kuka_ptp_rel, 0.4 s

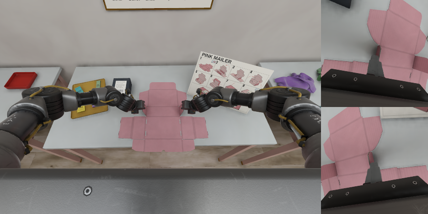R joints 58 28 -100 80 -29 -29 128, 566 -156 73, 39 23 -89, 0 -97 -25, 0. L joints 57 24 -99 78 -31 -30 129, 567 124 72, 38 -23 -89, 0 -97 25, 0. Torso joints 929. Base. Head 0 59. Camera 118 0 830, 52 0 -86, 0 -100 0

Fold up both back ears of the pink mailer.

R: PTP_REL {A1 -3.04, A2 -4.55, A3 3.01, A4 -10.59, A5 1.98, A6 15.04, A7 -2.17}
R: GRIP(1.2)
L: PTP_REL {A1 -3.02, A2 -4.68, A3 2.95, A4 -10.81, A5 2.19, A6 14.42, A7 -2.58}
L: GRIP(0.4)
